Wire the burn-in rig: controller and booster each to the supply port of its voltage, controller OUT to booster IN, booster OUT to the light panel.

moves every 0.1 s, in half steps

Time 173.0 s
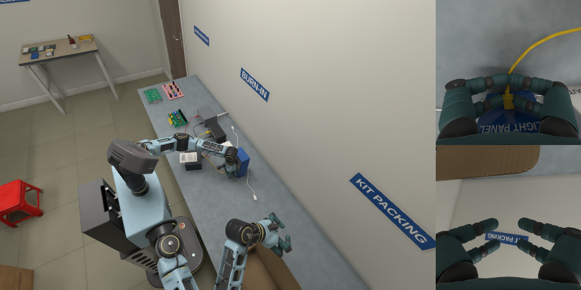C550 R564686303581557512477514596025t519480609i519520609m481520609r481480609e495686232 L524777420502600502464499593000t519505608i519493608m481486608r481513608e448719439

L494500498
hold
Lt500492493
hold
hold
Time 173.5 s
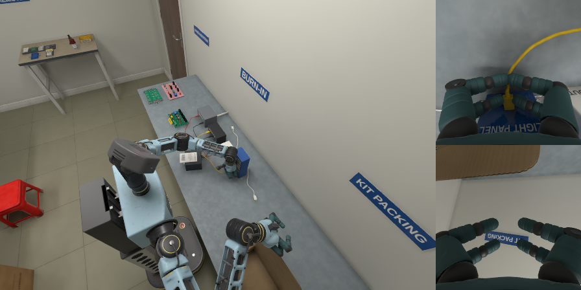C550 R564686303581558512477514596025t519480609i519520609m481520609r481480609e494686232 L523777420502600501464499593000t519505608i519493608m481486608r481513608e448720439

Li500512490
hold
Lt500494495i500510492m500511493r500489493
Lt500502498i500501496m500504497r500496497
Lt500512500i500490500m500496500r500504500
Lt500515501i500486501m500493501r500507501
Lt500515501i500485502m500493501r500508501
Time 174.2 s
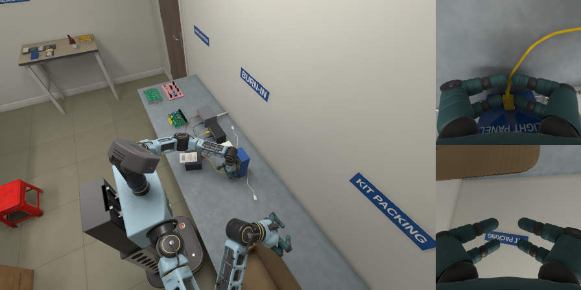C550 R564686303581558512477514596025t519480609i519520609m481520609r481480609e494686232 L523777420502600501464499593011t519515608i519487608m481483608r481516608e448720439

Lt500507501i500491501
Li500497501m500498501r500502501
Lt500499500
Lt500499500
hold
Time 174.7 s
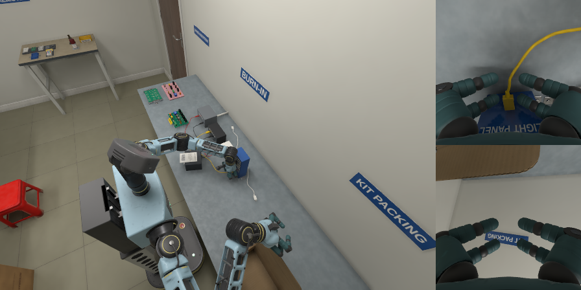C550 R564686303581558512477514596025t519480609i519520609m481520609r481480609e494686232 L523777420502600501464499593026t519521609i519479609m481479609r481521609e448720439

L496488500
L494470498
L492440498500506494500
L490404498501518486500
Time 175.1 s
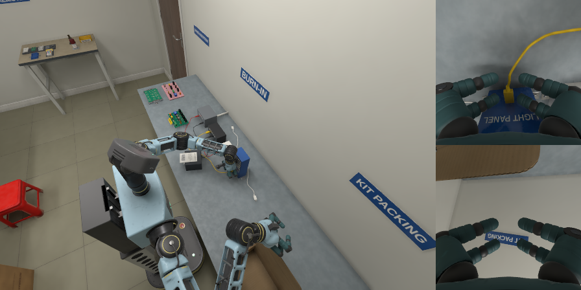C550 R564686303581558512477514596025t519480609i519520609m481520609r481480609e494686232 L523772420503600501465500594026t519521609i519479610m481479609r481521609e447719440

L488380501505530476500e470460547
L486368503510542463500
L488370503514552457500
L488372503518558455500
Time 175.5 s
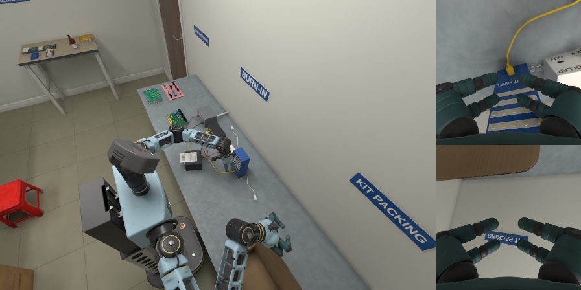C550 R564686303581557512477514596025t519480609i519520609m481520609r481480609e494686232 L522751420524597504488499599026t519521609i519479610m481479609r481521609e441713448

L494374498522564461500
L500376492527566469500
L511384477529566479500
L520402463528562489500
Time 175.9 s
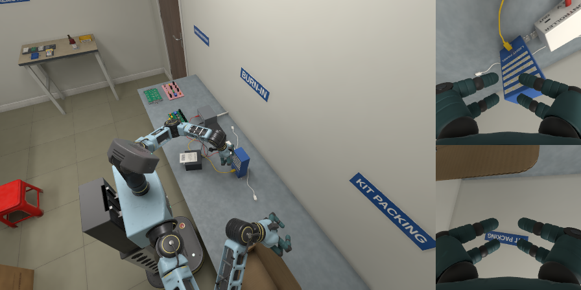C550 R564685303581557512477514596025t519480609i519520609m481520609r481480609e494686232 L523732419542591505522484596026t519521609i519479610m481479609r481521609e437706453

L524428457524552497500
L522454461518540499500
L517476473512526499500
hold
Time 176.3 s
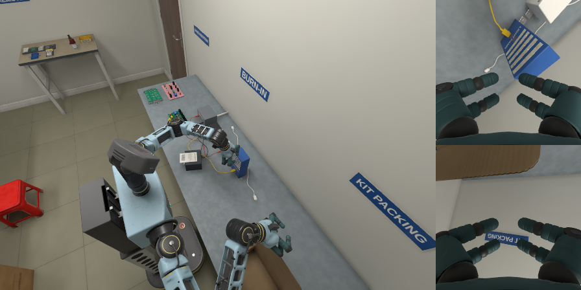C550 R564686303581558512477514596025t519480609i519520609m481520609r481480609e494686232 L527724413543590505542475587026t519521609i519479610m481479609r481521609e443701451

L502494494
hold
hold
hold
B500499500
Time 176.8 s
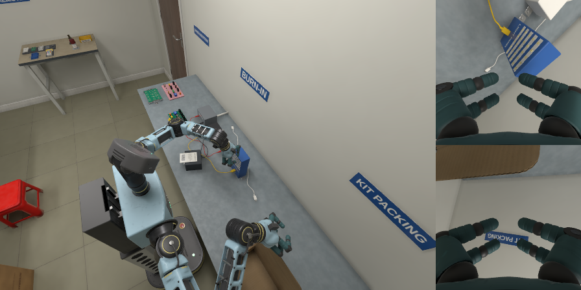C550 R564686303581558512477514596025t519480609i519520609m481520609r481480609e494686232 L527724412543590505543474586026t519521609i519479610m481479609r481521609e444701450

B504492500
B511479500
B518465500
B523456500
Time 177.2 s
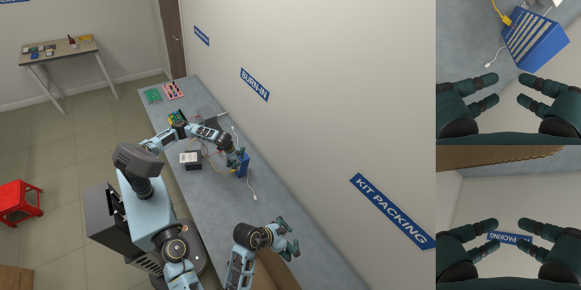C550 R573685297581557511477514596025t519480609i519520609m481520609r481480609e502686227 L536724406544590505543475586026t519521609i519479610m481479609r481521609e451701445

B524452500
B523454500
B519463501
B512476500
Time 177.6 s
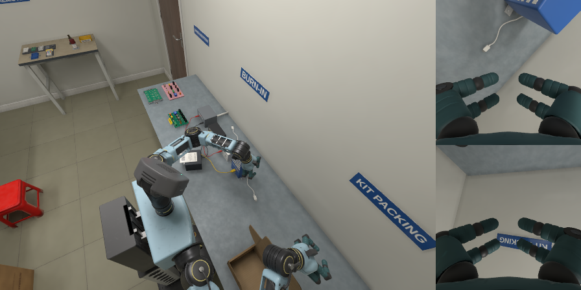C550 R591686284581558512476513596025t519480609i519520609m481520609r481480609e519686214 L554724393543590505543474586026t519521609i519479610m481479609r481521609e468701433

hold
hold
hold
hold
